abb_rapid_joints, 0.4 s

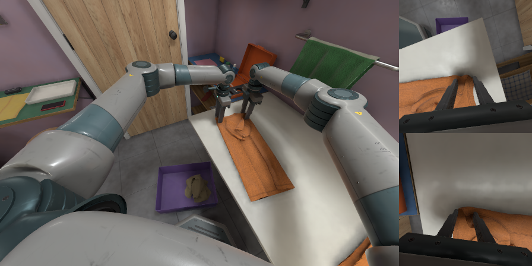R joints 86 3 -99 41 -86 81 97, 786 -52 23, 0 0 -100, -86 -52 0, 46. L joints 86 18 -97 73 89 -81 -4, 710 93 22, 0 0 -100, 85 52 0, 46. Torso joints 630. Base. Head 18 50. Camera 131 24 570, 61 20 -77, 31 -95 0
T_ROB_R: MoveAbsJ [86.4,3.3,-98.8,41.4,-85.6,81.2,96.9], vmax, fine, tool0;
T_ROB_R: g_MoveTo 45.6;
T_ROB_L: MoveAbsJ [86.3,18.5,-96.7,72.8,88.8,-81.4,-4.0], vmax, fine, tool0;
T_ROB_L: g_MoveTo 45.7;
Set_torso [630.2];
Set_base [0.0,0.0,0.0];
Set_head [17.9,50.1];

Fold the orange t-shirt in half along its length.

T_ROB_R: MoveAbsJ [86.9,2.3,-98.6,39.4,-85.3,81.9,95.8], vmax, fine, tool0;
T_ROB_L: MoveAbsJ [86.8,18.4,-96.3,72.2,89.2,-82.0,-4.6], vmax, fine, tool0;
